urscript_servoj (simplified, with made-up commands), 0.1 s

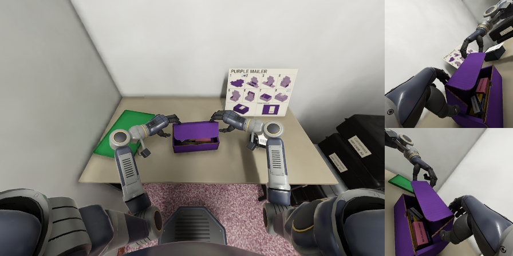R joints 51 20 -42 96 78 -71 -60, 507 -122 965, 33 50 -80, 45 67 60, 52, tips 14 15 124, 20 84 125, 4 80 125, -13 79 122, -27 81 109. L joints -45 14 64 106 54 -80 -64, 491 94 963, 40 -45 -80, -53 60 -60, 63, tips 16 -7 124, 24 -86 125, 6 -84 125, -10 -40 66, -21 -39 59. Torso joints 605. Base. Head 0 52. Camera 108 0 1459, 61 0 -79, 0 -100 0
right: servoj([0.8923, 0.3553, -0.7395, 1.6806, 1.3583, -1.2387, -1.0511])
right: rq_move(116)
right: set_thumb([0.014, 0.015, 0.124])
right: set_index([0.020, 0.084, 0.125])
right: set_middle([0.004, 0.080, 0.125])
right: set_ring([-0.013, 0.079, 0.122])
right: set_little([-0.027, 0.081, 0.109])
left: servoj([-0.7850, 0.2420, 1.1173, 1.8570, 0.9512, -1.4002, -1.1093])
left: rq_move(87)
left: set_thumb([0.016, -0.007, 0.124])
left: set_index([0.024, -0.086, 0.125])
left: set_middle([0.006, -0.084, 0.125])
left: set_ring([-0.010, -0.040, 0.066])
left: set_little([-0.021, -0.039, 0.059])
set_torso([0.605])
set_base([0.000, 0.000, 0.0000])
set_head([-0.0005, 0.9075])

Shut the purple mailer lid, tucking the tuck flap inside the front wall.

right: servoj([0.8832, 0.4358, -0.7792, 1.6991, 1.2801, -1.3082, -0.9411])
right: rq_move(66)
right: set_thumb([0.016, 0.005, 0.124])
right: set_index([0.021, 0.093, 0.125])
right: set_middle([0.004, 0.088, 0.125])
right: set_ring([-0.013, 0.089, 0.122])
right: set_little([-0.027, 0.090, 0.109])
left: servoj([-0.7024, 0.3360, 1.0445, 1.8716, 0.7820, -1.5724, -1.0708])
left: rq_move(70)
left: set_thumb([0.015, -0.005, 0.124])
left: set_index([0.024, -0.091, 0.125])
left: set_middle([0.006, -0.089, 0.125])
set_base([0.000, 0.000, -0.0002])
set_head([0.0008, 0.9068])
